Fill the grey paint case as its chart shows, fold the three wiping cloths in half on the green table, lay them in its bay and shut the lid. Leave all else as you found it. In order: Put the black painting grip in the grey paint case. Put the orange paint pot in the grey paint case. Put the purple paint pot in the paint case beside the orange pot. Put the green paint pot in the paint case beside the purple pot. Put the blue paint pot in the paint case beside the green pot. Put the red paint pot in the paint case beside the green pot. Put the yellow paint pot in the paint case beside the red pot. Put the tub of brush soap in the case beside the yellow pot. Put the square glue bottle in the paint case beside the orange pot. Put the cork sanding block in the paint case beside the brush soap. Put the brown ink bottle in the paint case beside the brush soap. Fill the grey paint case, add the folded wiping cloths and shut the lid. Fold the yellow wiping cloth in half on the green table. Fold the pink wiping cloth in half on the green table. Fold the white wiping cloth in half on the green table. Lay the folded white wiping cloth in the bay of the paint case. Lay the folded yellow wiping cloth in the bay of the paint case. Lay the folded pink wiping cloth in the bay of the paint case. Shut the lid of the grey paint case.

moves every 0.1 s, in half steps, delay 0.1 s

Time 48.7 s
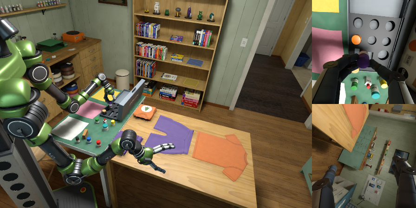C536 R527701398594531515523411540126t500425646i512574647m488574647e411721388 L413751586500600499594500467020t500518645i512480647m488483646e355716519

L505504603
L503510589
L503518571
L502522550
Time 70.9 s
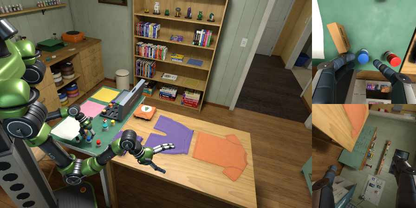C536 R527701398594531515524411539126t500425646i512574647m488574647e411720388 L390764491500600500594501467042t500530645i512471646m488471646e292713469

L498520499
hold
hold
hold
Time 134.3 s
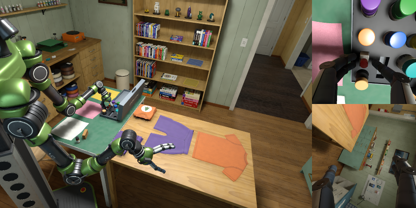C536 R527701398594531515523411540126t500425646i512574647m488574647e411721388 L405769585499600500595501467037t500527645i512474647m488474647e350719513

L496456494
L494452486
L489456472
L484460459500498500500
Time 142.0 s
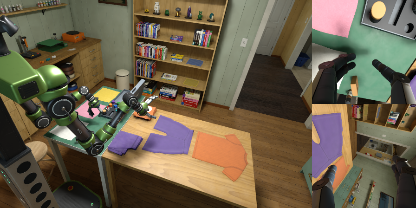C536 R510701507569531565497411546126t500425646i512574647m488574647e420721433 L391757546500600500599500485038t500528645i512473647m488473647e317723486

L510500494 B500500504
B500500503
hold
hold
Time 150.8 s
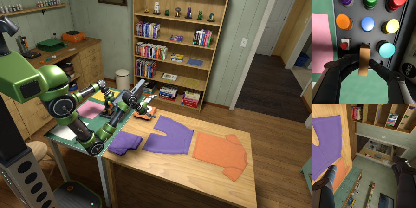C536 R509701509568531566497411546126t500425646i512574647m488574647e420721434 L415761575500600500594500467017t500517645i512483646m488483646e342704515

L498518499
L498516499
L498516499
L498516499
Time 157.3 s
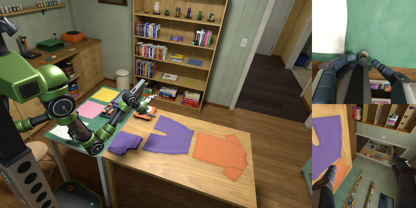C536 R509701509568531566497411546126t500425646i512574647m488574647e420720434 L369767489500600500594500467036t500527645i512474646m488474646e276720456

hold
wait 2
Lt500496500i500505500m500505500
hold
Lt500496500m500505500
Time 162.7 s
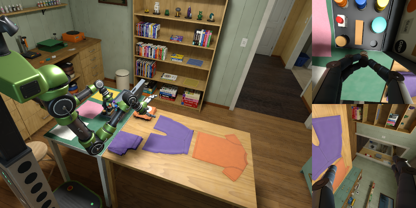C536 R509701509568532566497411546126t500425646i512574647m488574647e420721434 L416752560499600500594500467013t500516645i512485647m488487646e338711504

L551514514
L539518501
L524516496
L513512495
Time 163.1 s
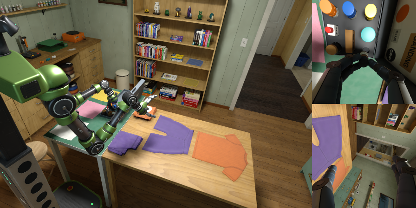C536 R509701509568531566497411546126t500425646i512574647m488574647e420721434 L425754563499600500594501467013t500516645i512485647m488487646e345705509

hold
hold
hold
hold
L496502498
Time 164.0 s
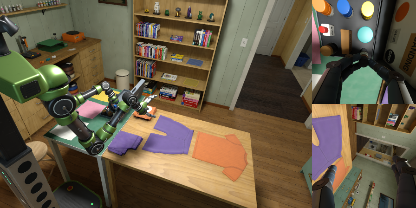C536 R509701509568531566497411546126t500425646i512574647m488574647e420721434 L426757562500600500594500467013t500516645i512485647m488487646e346705509

L497518501
L496518498
L496518498
L496516498
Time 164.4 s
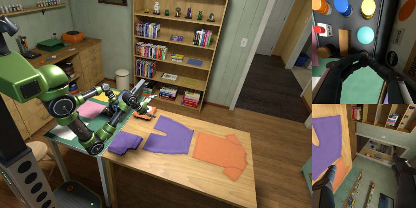C536 R509701509568531566497411546126t500425646i512574647m488574647e420721434 L426760563500600500594500467013t500516645i512485647m488487646e346705509

L498514499
L498514499
L498516499
L498516499
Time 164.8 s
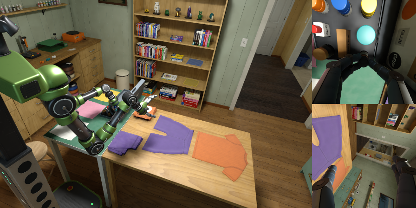C536 R509701509568531566497411546126t500425646i512574647m488574647e420721434 L426762562500600500594500467013t500516645i512485647m488487646e345705509

L498516499
L498514499
L498512499
hold
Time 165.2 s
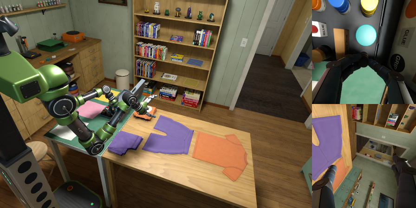C536 R509701509568531566497411546126t500425646i512574647m488574647e420721434 L426765563500600500594500467013t500516645i512485647m488487646e346705509

L496504498
hold
hold
hold
Lt500493497i500507497m500505498
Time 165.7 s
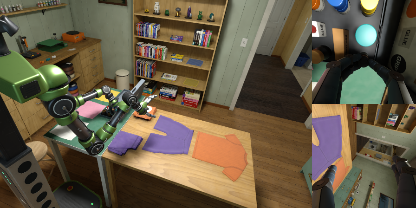C536 R509701509568531566497411546126t500425646i512574647m488574647e420721434 L426766563500600501594500467013t500517645i512486646m488487646e346705509

Lt500498499i500502499m500502499
Lt500501500i500499500m500499500
Lt500502500i500498500m500498500
L498498499t500503500i500497500m500496500
L498498499t500504500i500496500m500495500
Lt500506500i500493500m500493500
Lt500503500i500495500
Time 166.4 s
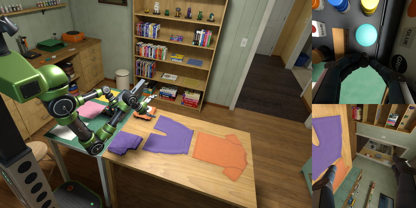C536 R509701509568532566497411546126t500425646i512574647m488574647e420721434 L426766563500600500594500467021t500521645i512482646m488483646e346705509

Lm500496500
hold
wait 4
L496488498
L496478500
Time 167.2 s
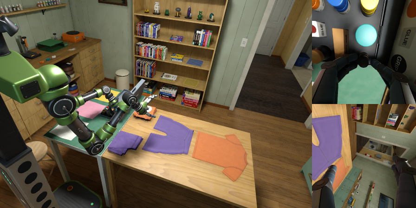C536 R509701509568531566497411546126t500425646i512574647m488574647e420721434 L426766563500600500594500467030t500524645i512477647m488477646e346705509

L488466501
L480462504
L463462502
L446466500
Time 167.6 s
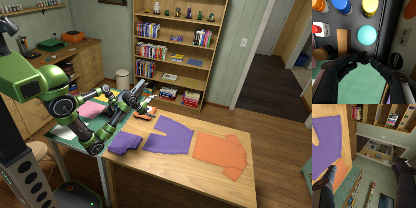C536 R509701509568531566497411546126t500425646i512574647m488574647e420721434 L425763563500600501594500467030t500524645i512477647m488477646e345706509

L427474489
L414484476
L406492456
L400498445
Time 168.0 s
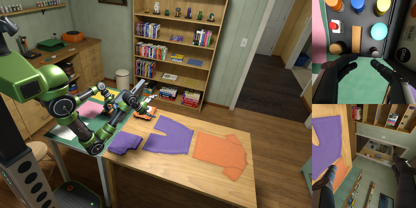C536 R509701509568531566497411546126t500425646i512574647m488574647e420721434 L416758562500600501594500467030t500524645i512477647m488477646e338710506

L398504435
L399510428
L400516427
L401520425
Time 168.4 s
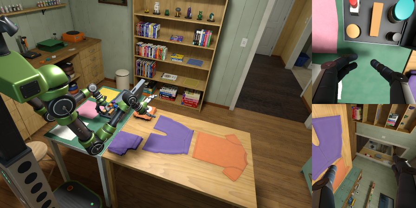C536 R509701509568531566497411546126t500425646i512574647m488574647e420721434 L401759553500600501594500467030t500524645i512477647m488477646e327718495

L403522426
L404522424
L404522424499502502500
L402524423
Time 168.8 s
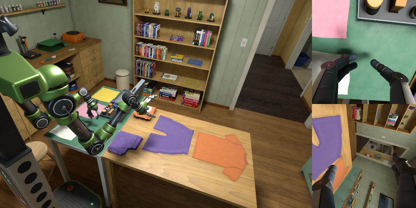C536 R509701509568531566497411546126t500425646i512574647m488574647e420721434 L386762542500600501594500467030t500524645i512477647m488477646e314723483

L404524424
L406524428498502499500
L413526433
L423530440500502500500
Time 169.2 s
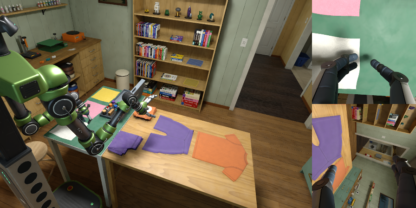C536 R509701509568531566497411546126t500425646i512574647m488574647e420721434 L371765531500600500594500466030t500524645i512477647m488477646e303725469

L438534450500502500500
L452536461
L468536473499502502500
L479532483499502502500
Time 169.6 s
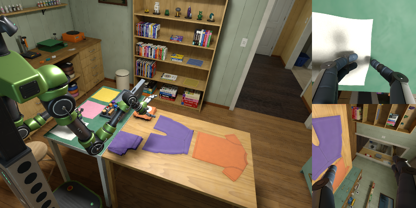C536 R509701509568531566497411546126t500425646i512574647m488574647e420721434 L361770522500600500594500465030t500524645i512477647m488477646e295724458

L489528490
L492522494
L495518496
L498512499
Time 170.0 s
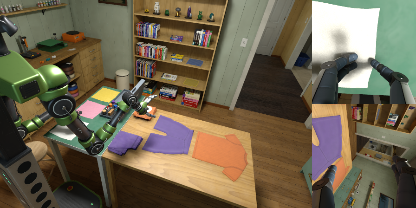C536 R509701509568531566497411546126t500425646i512574647m488574647e420721434 L359775520500600500593500464030t500524645i512477647m488477646e293723456

L498510499
hold
L498504499
hold
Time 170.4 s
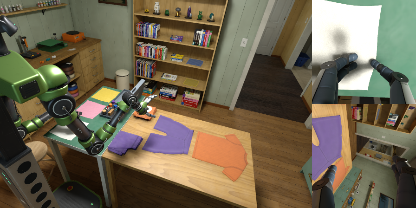C536 R509701509568531566497411546126t500425646i512574647m488574647e420720434 L358777520500600500593500464030t500524645i512477646m488477646e293723455

Lt500501501
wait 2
L498504499501500503500t500496500i500504500m500504500
L498502499502500505500t500495500
Li500504500
L498504499t500495500i500504500m500504500
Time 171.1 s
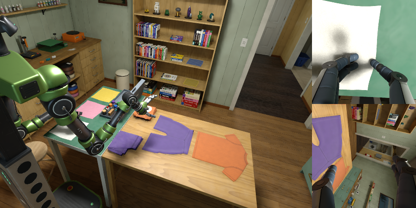C536 R509701509568531566497411546126t500425646i512574647m488574647e420720434 L359777520499600500593501464026t500523646i512480646m488480646e293723455

Lt500494500i500504501m500504501
Li500504500m500504500
Lt500493499i500505500m500505500
Lt500493499i500506500m500505500
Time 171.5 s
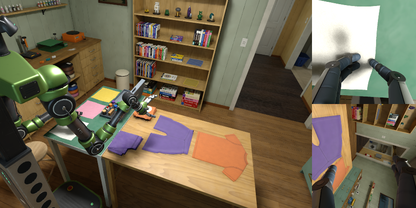C536 R509701509568531566497411546126t500425646i512574647m488574647e420720434 L359776520498600501593502464020t500521646i512484647m488484647e293723456

Lt500493499i500505500m500505500
Lt500493499i500505500m500505500
Li500506500m500505500
Lt500494500i500506500m500505500
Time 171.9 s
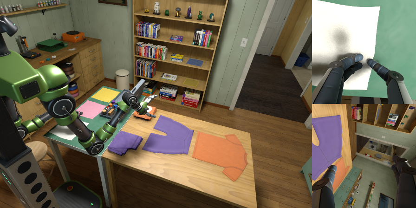C536 R509701509568531566497411546126t500425646i512574647m488574647e420721434 L359776520498600501593502464010t500517646i512490647m488490647e293723456

Lt500494500i500506500m500505500
Li500506500m500505500
Lt500492499i500505500m500505500
Lt500492499m500505500
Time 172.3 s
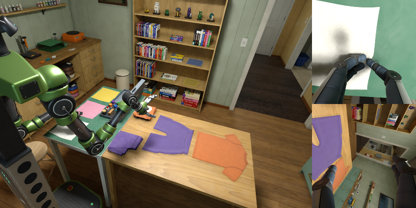C536 R509701509568531566497411546126t500425646i512574647m488574647e420720434 L359776520498600501593502464000t500514647i512497647m488496647e293723456

Lt500492499
Lt500493499
Lt500492499
Lt500492498
Lt500492497i500504498m500504498
Lt500485492i500511494m500510494
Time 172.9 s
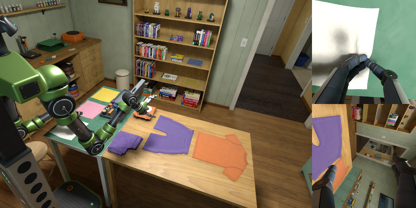C536 R509701509568531566497411546126t500425646i512574647m488574647e420721434 L359776520498600501593502464000t500508647i512499648m488499647e293723456

Lt500478487i500516491m500516491
Lt500478487i500517491m500516491
hold
Li500515492
L496502498
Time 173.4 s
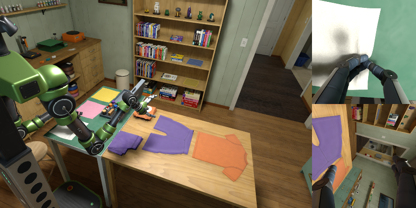C536 R509701509568531566497411546126t500425646i512574647m488574647e420721434 L359777520498600501593502464000t500505645i512501646m488501646e293723456

L496498498
L496496498
L496490500
L496484500
L496480500
L496478500
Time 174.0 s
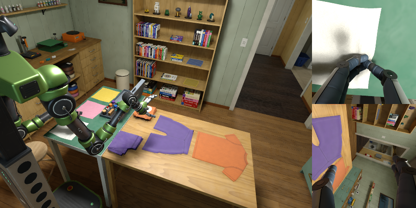C536 R509701509568531566497411546126t500425646i512574647m488574647e420721434 L358775520497600501593503464000t500504644i512501646m488501646e293723456

L496478500
L496480500t500501501i500495501m500495501
L496482500
L496484500
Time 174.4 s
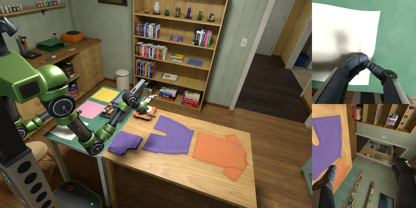C536 R509701509568531566497411546126t500425646i512574647m488574647e420721434 L358772520497600501593503464000t500505645i512499647m488498647e293723456

Lt500496499i500501499m500501499
L498494499
Lt500499500i500500499m500500499
Li500499500m500499500
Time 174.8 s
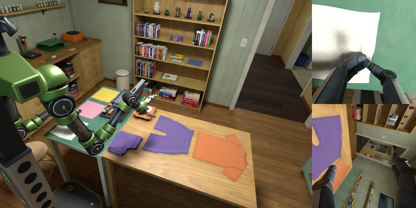C536 R509701509568531566497411546126t500425646i512574647m488574647e420721434 L357771521497600501593503464000t500505646i512497646m488497646e293723456

hold
Li500501500m500501500
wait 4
L498502499t500501500i500499500m500499500
L496504498t500508500i500492500m500492500
L496508498t500518500i500483500m500483500
L496510500501500498500t500520500i500480500m500480500
L496510500i500485500m500485500
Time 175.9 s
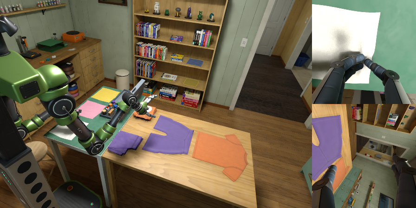C536 R509701509568531566497411546126t500425646i512574647m488574647e420721434 L357771521497600501593503464006t500513646i512489647m488489646e293723456

L496512500499500497500
L496512500t500503500i500496500
L496512500
L496512500
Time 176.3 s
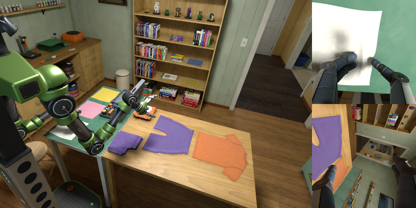C536 R509701509568531566497411546126t500425646i512574647m488574647e420721434 L357773521498600500593502464035t500527646i512475647m488475647e293723455

L496512500
L498512499501500498500
L498510499
L498510499
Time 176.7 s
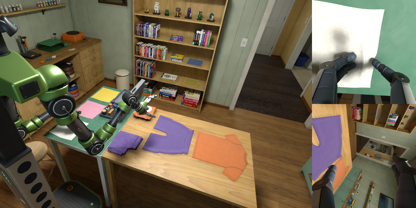C536 R509701509568531566497411546126t500425646i512574647m488574647e420721434 L356775521499600500593501464036t500527646i512474647m488474647e293723455

L498508499
L498508499
L498508499
L498508499
